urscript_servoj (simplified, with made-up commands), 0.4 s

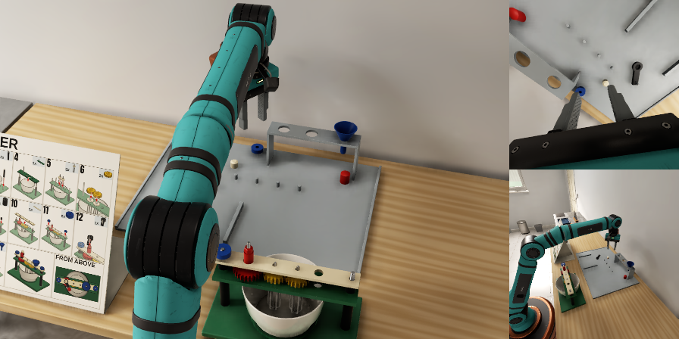R joints -8 23 64 0 93 -51, 877 112 1014, 0 0 -100, -86 51 0, 44. Base. Camera -219 -282 1801, 74 26 -62, 33 -94 0
servoj([-0.1373, 0.4042, 1.1143, -0.0044, 1.6223, -0.8942])
rq_move(153)
set_base([0.000, 0.000, 0.0000])

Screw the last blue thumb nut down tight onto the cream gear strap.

servoj([-0.1411, 0.5273, 0.9908, 0.0025, 1.6169, -1.3484])
set_base([0.000, 0.000, 0.0002])
